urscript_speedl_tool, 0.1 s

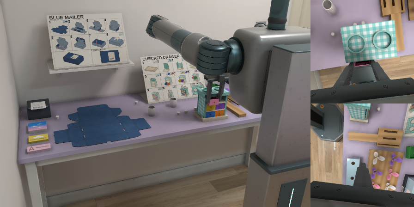R 586 542 1731, 0 100 0, -30 0 95, 0. L 322 625 1521, -3 100 9, 94 0 33, 56. Base. Camera 762, 1 39 92, 100 -1 0

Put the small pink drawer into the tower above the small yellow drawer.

speedl(in_tool([0.000, 0.000, 0.000, 0.00, 0.00, 0.00]), a=5) # right
rq_move(255) # right
speedl(in_tool([0.000, 0.000, 0.000, 0.00, 0.00, 0.00]), a=5) # left
rq_move(131) # left
set_base([0.000, 0.000, 0.00])
